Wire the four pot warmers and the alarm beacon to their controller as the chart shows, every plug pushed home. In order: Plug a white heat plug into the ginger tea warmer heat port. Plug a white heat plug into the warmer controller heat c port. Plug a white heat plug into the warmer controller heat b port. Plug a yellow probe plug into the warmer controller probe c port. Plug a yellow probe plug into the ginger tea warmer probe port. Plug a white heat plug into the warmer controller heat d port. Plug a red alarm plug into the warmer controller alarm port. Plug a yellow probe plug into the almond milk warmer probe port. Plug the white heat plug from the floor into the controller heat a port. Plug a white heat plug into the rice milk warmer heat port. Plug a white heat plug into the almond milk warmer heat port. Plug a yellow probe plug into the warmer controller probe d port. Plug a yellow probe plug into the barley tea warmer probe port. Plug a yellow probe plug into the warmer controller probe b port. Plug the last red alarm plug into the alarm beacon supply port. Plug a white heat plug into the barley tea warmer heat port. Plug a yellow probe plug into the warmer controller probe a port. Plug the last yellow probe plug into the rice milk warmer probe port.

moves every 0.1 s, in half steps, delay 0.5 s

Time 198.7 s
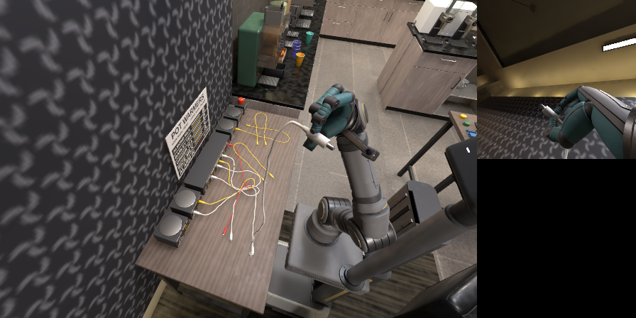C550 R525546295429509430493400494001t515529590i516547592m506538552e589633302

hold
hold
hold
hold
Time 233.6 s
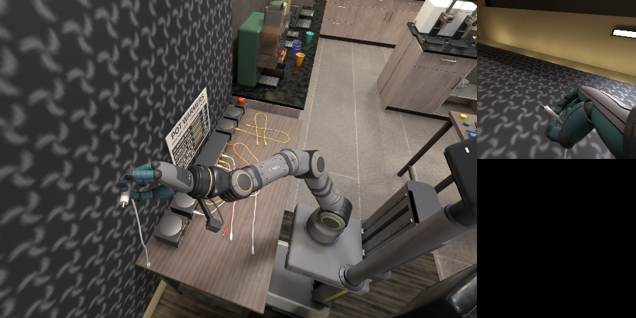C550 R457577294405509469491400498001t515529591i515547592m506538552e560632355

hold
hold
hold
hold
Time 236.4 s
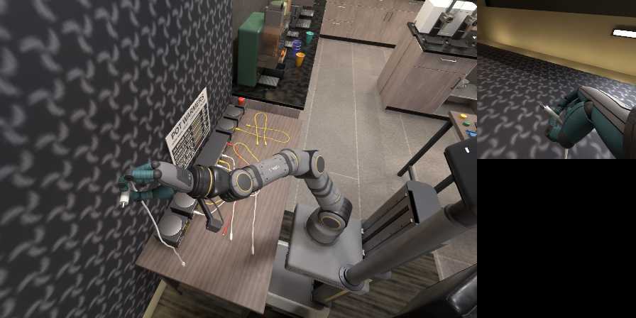C550 R457577294405509469491400498001t515529591i515547592m506538552e560632355

hold
hold
hold
hold
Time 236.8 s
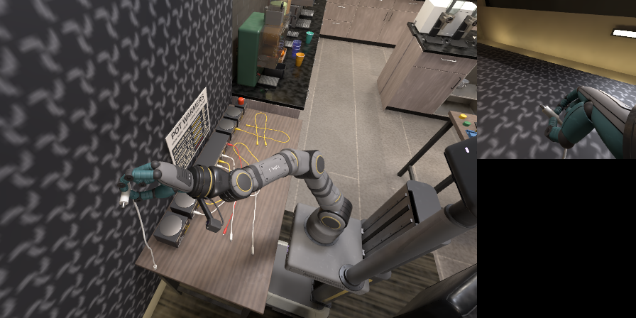C550 R457577294405509469491400498001t515529591i515547592m506538552e560632355

hold
hold
hold
hold
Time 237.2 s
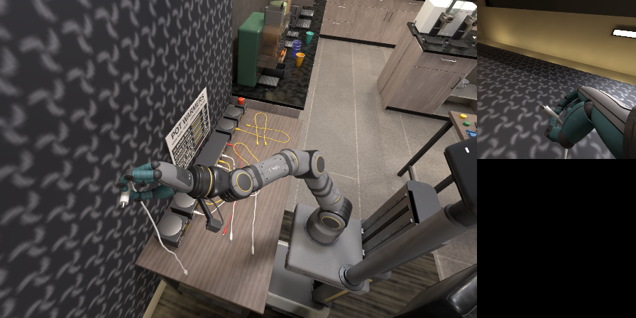C550 R457577294405509469491400498001t515529591i515547592m506538552e560632355

hold
hold
hold
hold
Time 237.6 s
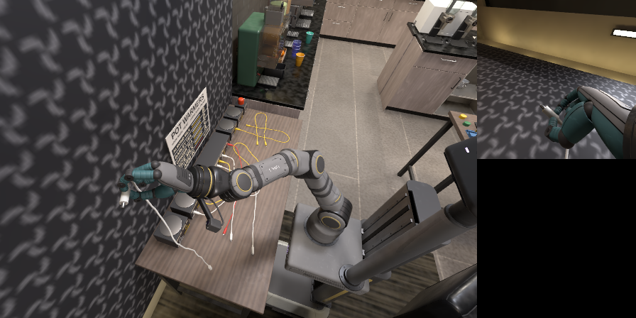C550 R457577294405509469491400498001t515529591i515547592m506538552e560632355

hold
hold
hold
hold
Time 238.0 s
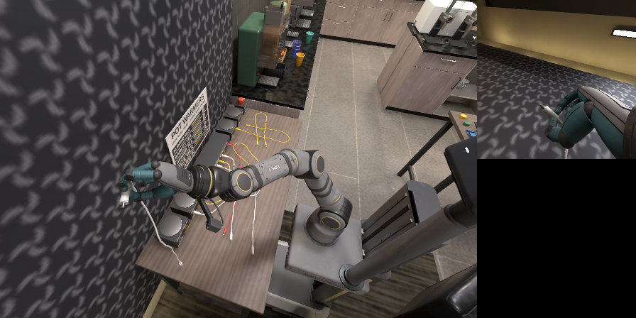C550 R457577294405509469491400498001t515529591i515547592m506538552e560632355

hold
hold
hold
hold
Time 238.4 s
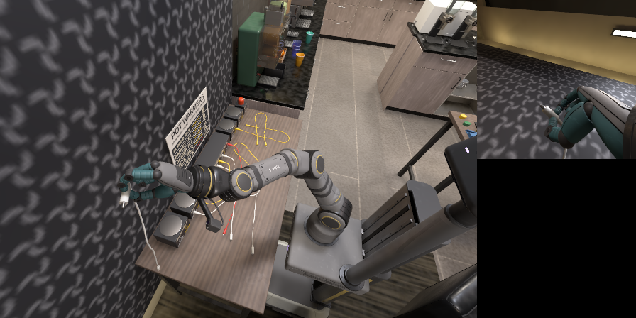C550 R457577294405509469491400498001t515529591i515547592m506538552e560632355

hold
hold
hold
hold
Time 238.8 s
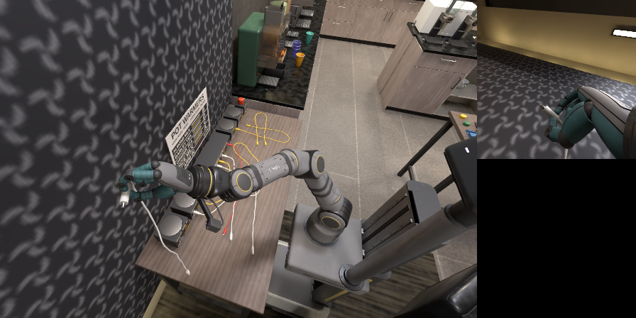C550 R457577294405509469491400498001t515529591i515547592m506538552e560632355

hold
hold
hold
hold
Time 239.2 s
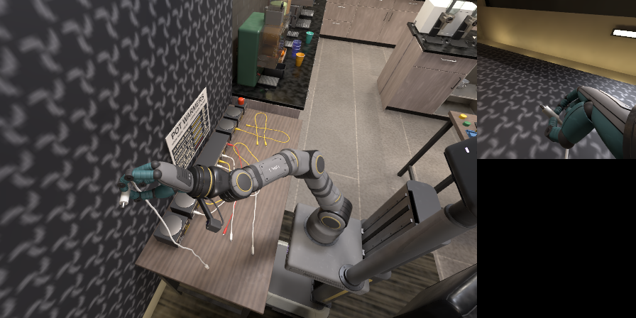C550 R457577294405509469491400498001t515529591i515547592m506538552e560632355

hold
hold
hold
R505502503
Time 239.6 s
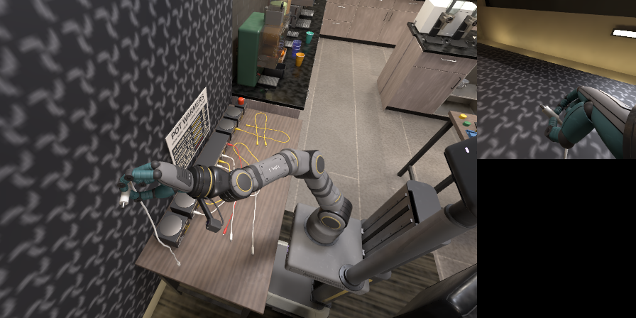C550 R457577294405509469491400498001t515529591i515547592m506538552e560632355

R509504503
R516506503
R523506501
R532506502
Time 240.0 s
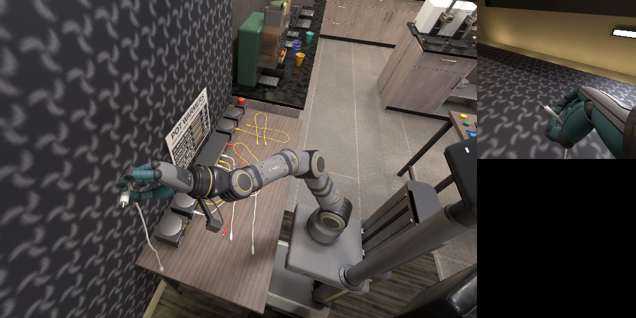C550 R457577294405509469491400498001t515529591i515547592m506538552e560632355

R540508501
R547508501
R551508500
R552508498
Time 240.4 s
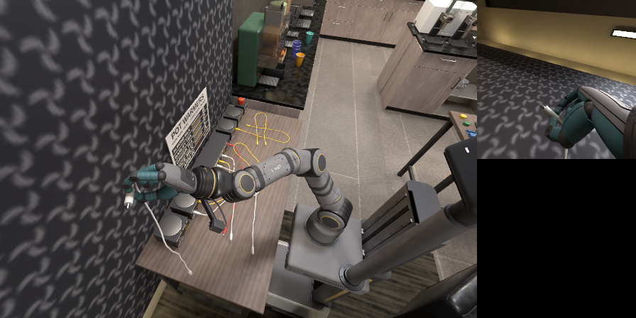C550 R461578294405509469491400498001t515529591i515547592m506538552e562631357

R554506497e547484514
R554508499
R554508499
R552508500
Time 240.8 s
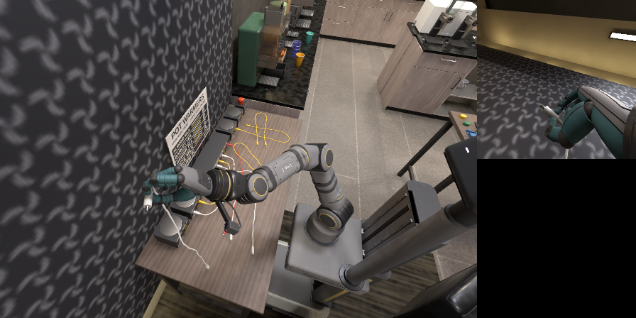C550 R468580294405509469491400498001t515529591i515547592m506538552e569628361

R551506500
R552506500
R552508500
R549508501e523504520
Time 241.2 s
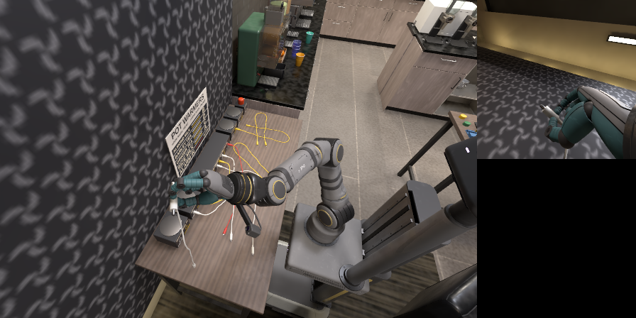C550 R480581293405509469491400498001t515529591i515547592m506538552e577626364

R544508500e522504516
R536510501
R530512501
R519514500
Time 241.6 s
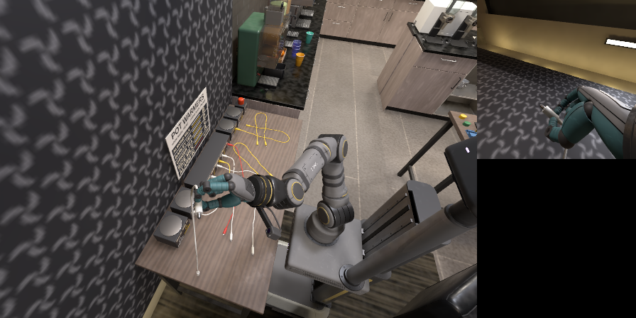C550 R488583293405509469491400498001t515529591i515547592m506538552e581627369

R511516501
R504518501
R501516502
R499516503
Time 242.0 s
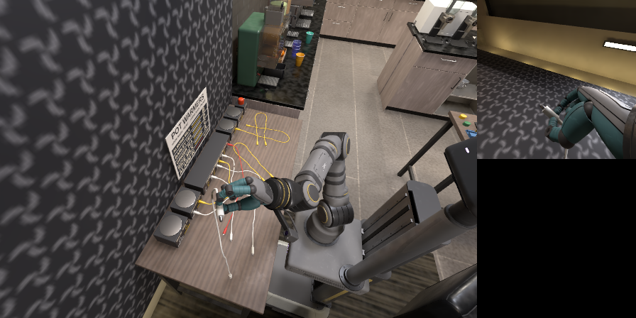C550 R496585292405509469491400498001t515529591i515547592m506538552e585628372

R499516503
R499516503
R499516503
R499516503
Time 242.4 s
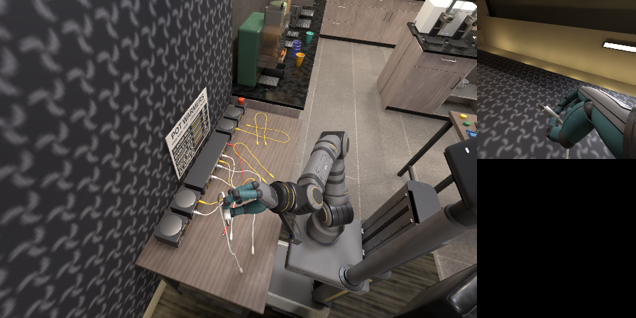C550 R497588292405509469491400498001t515529591i515547592m506538552e585629374

R497516503
R495516504e503498501
R493516504
R495518504
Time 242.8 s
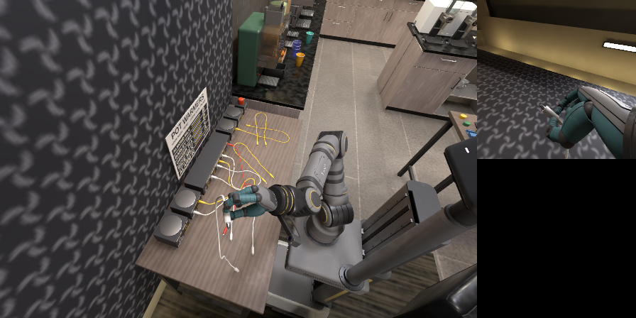C550 R497591292405509469491400498001t515529591i515547592m506538552e584630375

R495520504
R493520504
R493520504
hold
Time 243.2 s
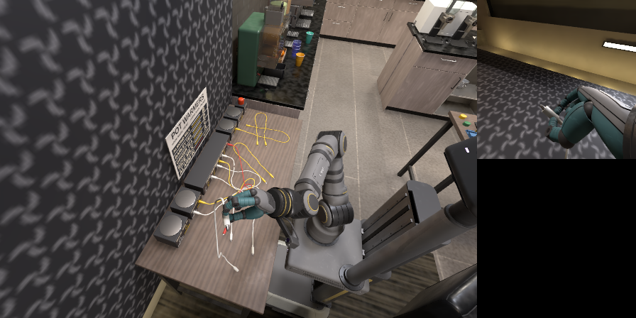C550 R497595293405509469491400498001t515529591i515547592m506538552e584630375

hold
hold
R498500501
hold
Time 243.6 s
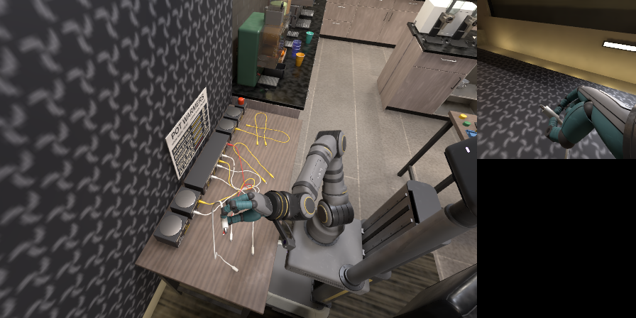C550 R496598293405509469491400498001t515529591i515547592m506538552e583631376

hold
hold
R496504501
R492508501501500497500
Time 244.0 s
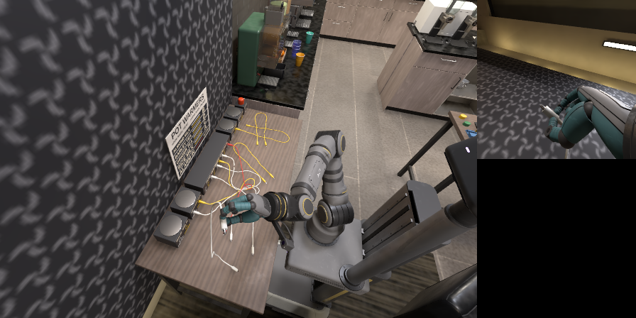C550 R496599293405509469491400498001t515529591i515547592m506538552e583631376

R484518501501500496500
R475526500502500493500
R466538501501500491500e494496489
R456546502502500487500
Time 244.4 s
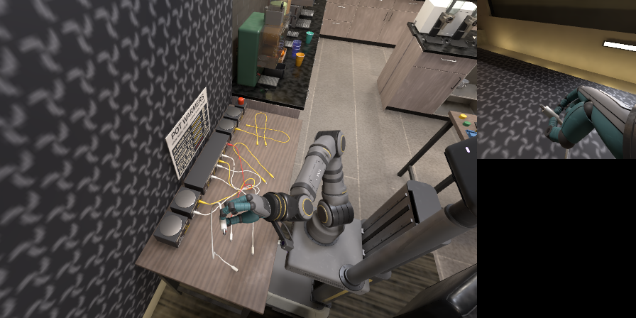C550 R495599293405509469491400498001t515529591i515547592m506538552e583631376

R447556507504500482500
R440566509505500477500
R434574516506502473500e486494484
R428578517506506468500e489488474
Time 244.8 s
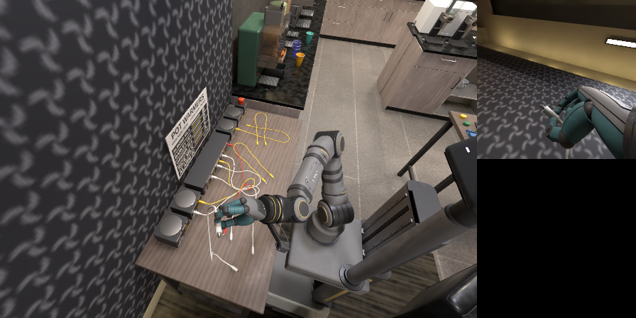C550 R490605292406514469487401497001t515529591i515547592m506538552e582630375

R423580523505514465500e492480456
R422582526505522463500e491476440
R423580534504528461500
R427578541503534459500i504483486
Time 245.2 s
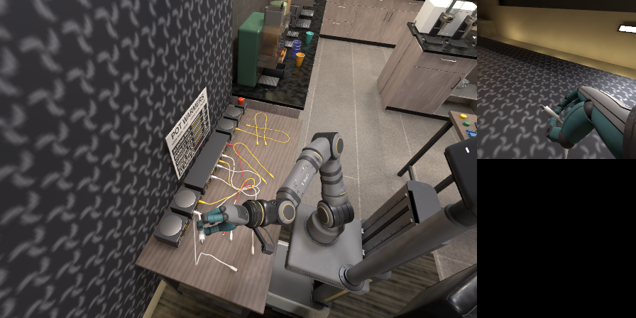C550 R479618294409528471472404494001t515529591i515547592m506538552e579630373

R435576553501538458500
R447576562498540456500
R462578569494542456500
R476582573491546454500
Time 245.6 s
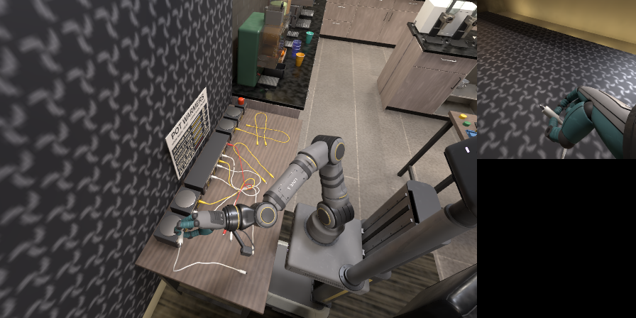C550 R466632298414547482452412496001t514529591i515547592m506538552e577626363

R491584575489548455500
R500584576486550458500e456526506
R508582575483550461500
R512582576481552462500
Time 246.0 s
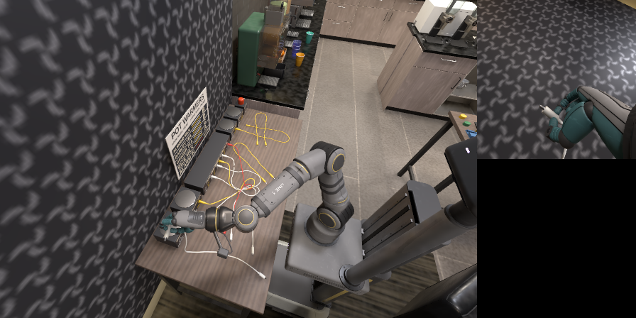C550 R456647310428569501432428512001t514529590i516547592m506538552e571626355

R518582574478552465500
R523584577477554468500
R526584578474554473500
R528582579475554477500e474528523
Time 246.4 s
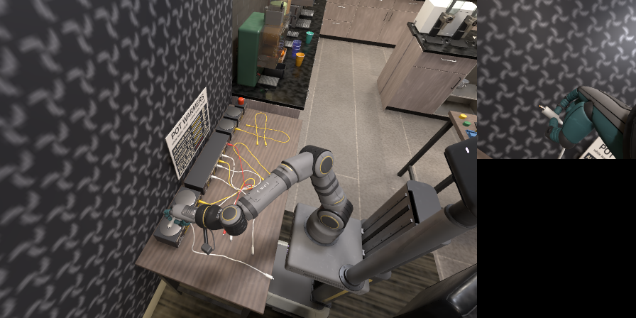C550 R456664324451586513423450540001t514529591i516547592m506538552e563630356

R530582579475554481500e478528528
R533584582475554483500e483528531
R532584584477552487500e490526533
R531584587480552490500e492526534
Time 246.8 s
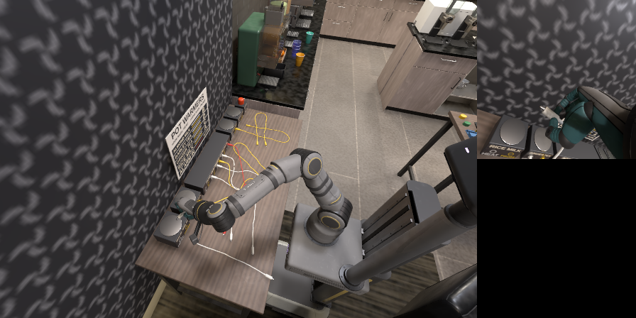C550 R460680338474596511434474571001t514529591i516547592m506538552e558635358

R531584587486550496500e492526532
R531584587493548498500
R533584586497546499500
R531584587500544500500
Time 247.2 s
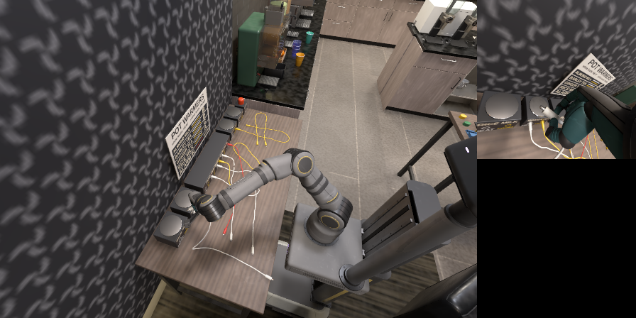C550 R467696352488599502461494592001t514529591i516547592m506538552e555640363

R532584584500542500500
R534584584502540499500e491538530
R536584583502536499500
R536582579500532500500
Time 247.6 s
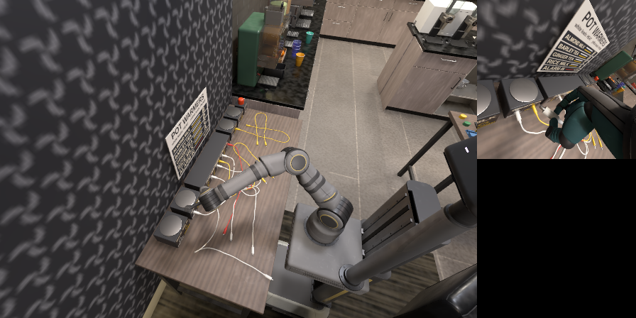C550 R472712368490599499491500600001t514529591i516547592m506538552e553644369

R536576570500526500500
R533568561500520500500
R531560549500512500500
R525550538t503516492i504484487e506520523
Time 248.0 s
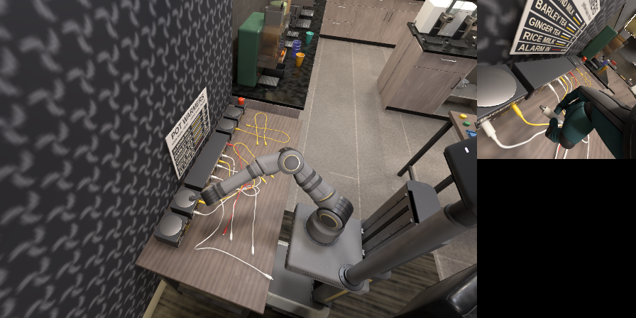C550 R478728384490599502517500599001t514529591i516547592m506538552e551651374

R522538529
R514528518
R510516511
R504508507
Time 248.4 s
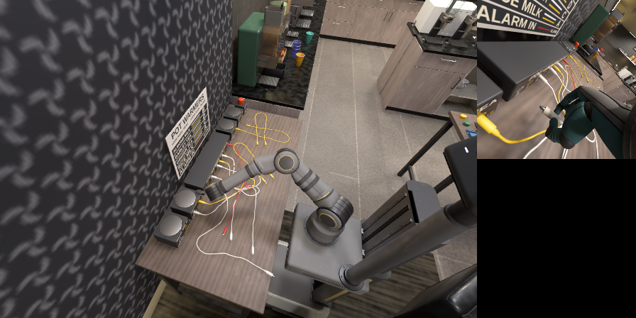C550 R485742396490599503531500595001t514529591i516547592m506538552e551656379

hold
hold
hold
R487506506501500502500
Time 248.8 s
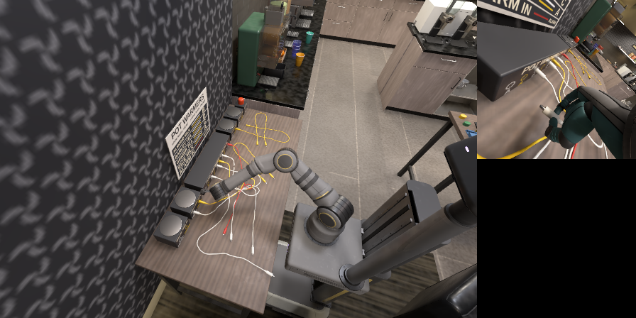C550 R488747399490599503531500595001t515529591i515547592m506538552e552659382

R472512511501500504500
R455520517502500506500
R446520520505500509500
R446516520
R455510517502498506500
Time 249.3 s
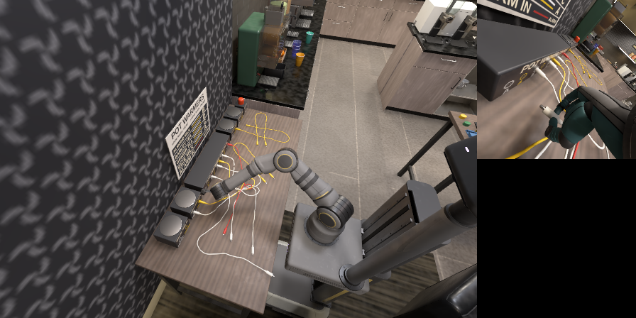C550 R488748400490599503531500595001t515529591i515547592m506538552e552659382

R468504511
R479500507501500504500
R487498504
R491500503
